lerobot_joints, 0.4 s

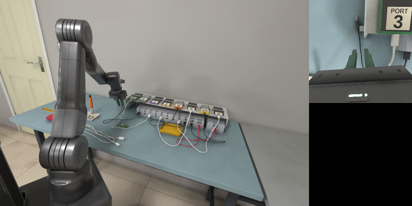R joints -54 33 90 -8 37 19, 453 392 62, 27 21 -94, 64 -77 1, 19. Torso joints 339. Base. Camera 44 -508 505, 57 72 -40, 80 -60 5
{"j1.pos": -53.5, "j2.pos": 33.5, "j3.pos": 90.1, "j4.pos": -8.3, "j5.pos": 37.2, "j6.pos": 19.2, "grip.pos": 17, "t1.pos": 339.1, "forward.pos": 0.0, "left.pos": 0.0, "turn_left.pos": 0.0}

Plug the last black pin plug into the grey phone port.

{"j1.pos": -53.5, "j2.pos": 34.5, "j3.pos": 90.9, "j4.pos": -8.5, "j5.pos": 35.2, "j6.pos": 19.6, "grip.pos": 17, "t1.pos": 339.2, "forward.pos": 0.2, "left.pos": 0.1, "turn_left.pos": 0.0}
